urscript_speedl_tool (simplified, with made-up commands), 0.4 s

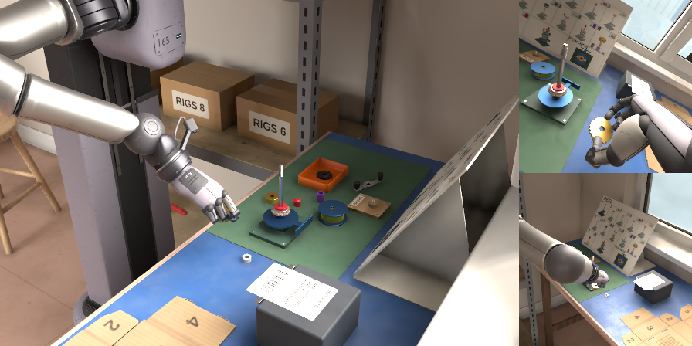R -73 579 835, 27 93 26, 72 -1 -70, 20, tips 14 16 91, 15 60 92, 6 37 56, -8 34 50. Base. Camera 652, -1 51 86, 100 1 0

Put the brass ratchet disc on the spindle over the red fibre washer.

speedl(in_tool([0.215, 0.060, -0.063, 0.00, 0.00, 0.00]), a=5)
rq_move(239)
set_thumb([0.000, 0.000, 0.000])
set_index([0.000, 0.000, 0.000])
set_middle([0.000, 0.003, -0.003])
set_ring([0.000, 0.002, -0.004])
set_base([0.000, 0.000, 0.000])
